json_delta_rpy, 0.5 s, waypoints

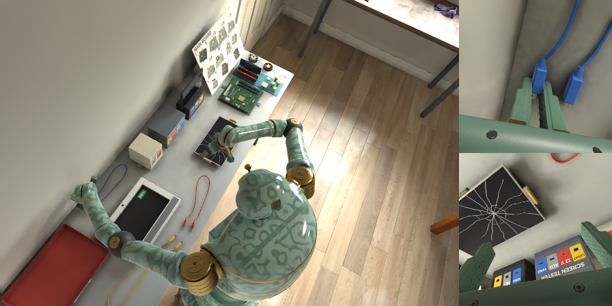R 459 -205 169, 34 0 -94, 0 100 0, 110. L 642 365 17, 24 10 -97, -89 -39 -25, 11. Base. Camera -41 432 1525, 28 -43 -86, -67 -73 15

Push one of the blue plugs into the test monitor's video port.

{"right": {"position": {"x": -3.7, "y": 67.8, "z": 20.2}, "rotation": {"roll": 11.3, "pitch": -0.8, "yaw": -0.9}, "grip": 0.58}, "left": {"position": {"x": -1.6, "y": -6.8, "z": 54.6}, "rotation": {"roll": 1.1, "pitch": -1.7, "yaw": -4.9}, "grip": 0.00}, "base": {"forward": -0.1, "left": 0.0, "turn_left": 0.0}}
